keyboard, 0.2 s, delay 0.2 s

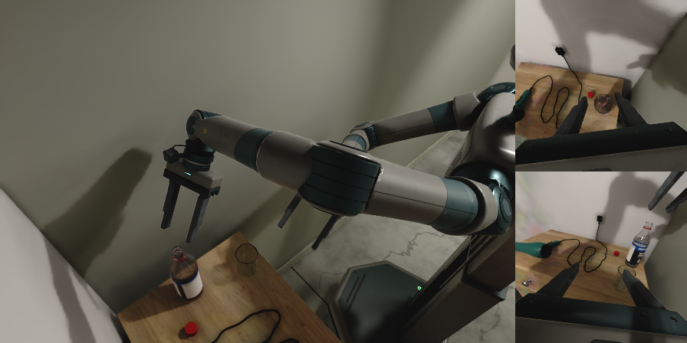R 119 794 493, -58 39 -72, -78 0 63, 104. L -188 661 421, -30 81 -50, -87 -1 50, 66. Camera 1917, 0 73 68, 100 0 0

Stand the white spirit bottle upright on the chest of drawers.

-
